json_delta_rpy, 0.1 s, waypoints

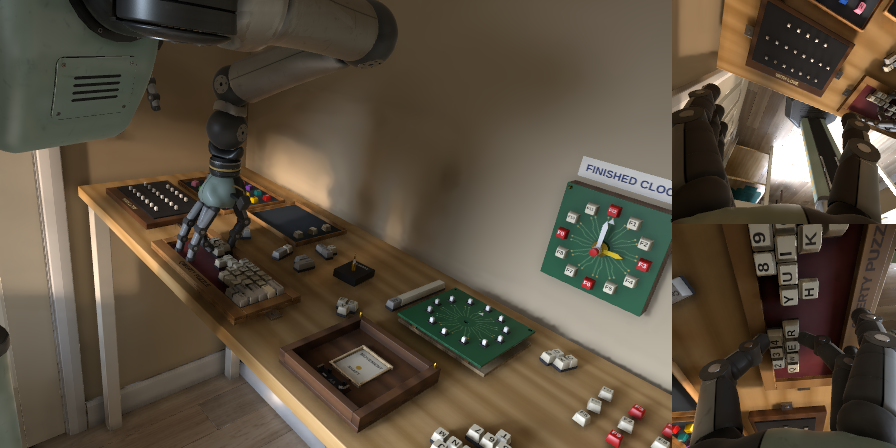R 404 -11 856, -3 0 -100, -94 33 3, 28, tips 0 -24 145, 23 77 145, 0 22 147, -23 77 145. L 476 322 1082, 0 0 -100, 0 -100 0, 126, tips 0 76 145, 23 -74 147, 0 -74 147, -23 -74 147. Base. Camera -318 -627 1317, 82 41 -39, 49 -86 12

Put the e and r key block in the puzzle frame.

{"right": {"position": {"x": 0.7, "y": 1.1, "z": -2.5}, "rotation": {"roll": -0.2, "pitch": -0.7, "yaw": -0.4}, "grip": 0.12, "thumb": {"thumb_x": 0.0, "thumb_y": 8.3, "thumb_z": -2.6}, "index": {"index_x": 0.0, "index_y": -0.1, "index_z": 0.1}, "middle": {"middle_x": 0.0, "middle_y": -13.9, "middle_z": -4.1}, "ring": {"ring_x": 0.0, "ring_y": -0.1, "ring_z": 0.4}}, "left": {"position": {"x": 0.2, "y": -0.7, "z": 0.2}, "rotation": {"roll": 0.1, "pitch": -0.1, "yaw": 0.0}}, "base": {"forward": 0.3, "left": -0.5, "turn_left": 0.1}}
